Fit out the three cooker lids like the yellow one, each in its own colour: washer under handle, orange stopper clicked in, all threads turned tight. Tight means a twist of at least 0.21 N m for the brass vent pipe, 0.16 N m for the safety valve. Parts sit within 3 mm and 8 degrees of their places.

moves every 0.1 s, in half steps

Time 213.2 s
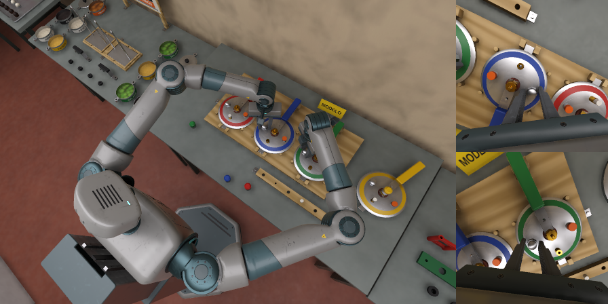C567 R548767351500600500537500407034e555708266 L506767384499600500400499502034e424681395

L497498500500444500500
R497498500500478500500 L497498500
hold
hold
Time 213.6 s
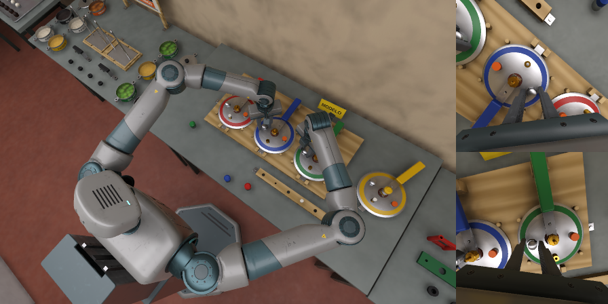C567 R548767351500600501551501414034e555708266 L506767384499600499401499486034e424680394

hold
hold
R498496499500500500466 L497498500500500500466
hold
hold
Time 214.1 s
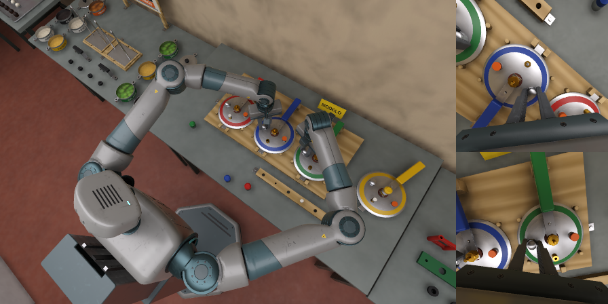C567 R548767351500600500551501414026e555708266 L506767384499600499401499486025e424680394

hold
R497496500500524500500 L497498500500524500500
R497496500500566500500 L497498500500566500500
R497496500498606499500 L497498500500606500500
R496496499498628499500 L497498500500630500500
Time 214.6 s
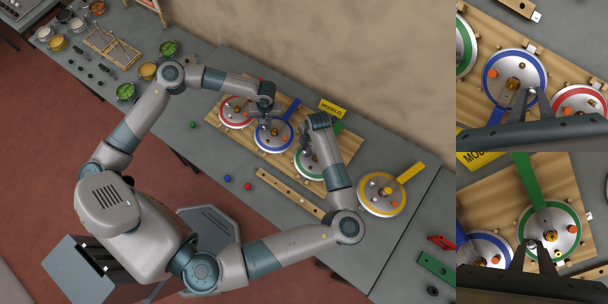C567 R548767351500600501534501406026e555708266 L506767384499600500400499505025e424681395

R496496499500638500500 L496498499500638500500
R496496499500640500500e498502509 L496498499498642499500
R496496499500642500500 L496498499498642499500
R496496499500642500500 L496498499500642500500
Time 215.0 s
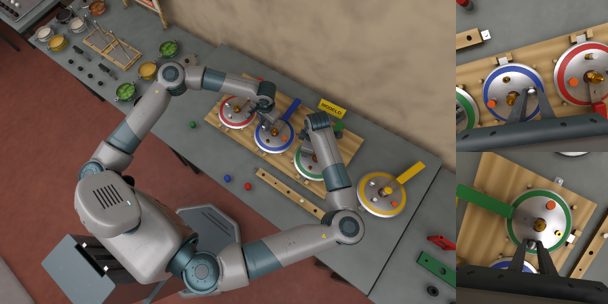C567 R548767351500600500452500412026e555709266 L506767384499600501438499579025e423684396

R497496500500642500500 L496498499500642500500
R497496500500642500500 L497498497500642500500e502514501
R497496500500642500500 L498498499500642500500
R497496500500642500500 L498498499500642500500
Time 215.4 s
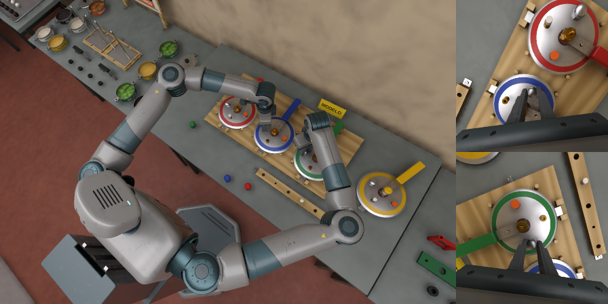C567 R548767351500600500404500472026e555710267 L506767384500600501512499599025e423686397

R497496500500642500500 L497498500499642502500
R497496500500640500500 L497498500499644502500
R497496500500640500500 L497498500500644500500
R497496500500642500500 L497498500500644500500
